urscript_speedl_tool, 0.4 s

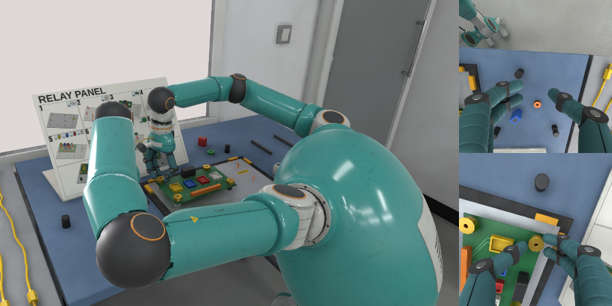R -157 572 934, -1 100 0, -81 0 58, 22, tips 0 -20 145, 12 19 145, -12 19 146. L -194 508 630, 0 100 1, -81 0 -58, 37, tips 0 27 145, 12 -26 147, -12 -26 147. Base. Camera 623, 4 46 89, 100 -8 0

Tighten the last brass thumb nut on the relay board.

speedl(in_tool([-0.001, 0.003, -0.003, 0.00, 0.01, -2.08]), a=5) # right
rq_move(205) # right
set_thumb([0.000, -0.003, 0.000]) # right
set_index([0.000, 0.003, 0.000]) # right
set_middle([0.000, 0.000, 0.000]) # right
speedl(in_tool([0.000, 0.000, 0.000, 0.00, 0.00, 0.00]), a=5) # left
rq_move(181) # left
set_thumb([0.000, 0.000, 0.000]) # left
set_index([0.000, 0.000, 0.000]) # left
set_middle([0.000, 0.000, 0.000]) # left
set_base([0.000, 0.000, 0.000])
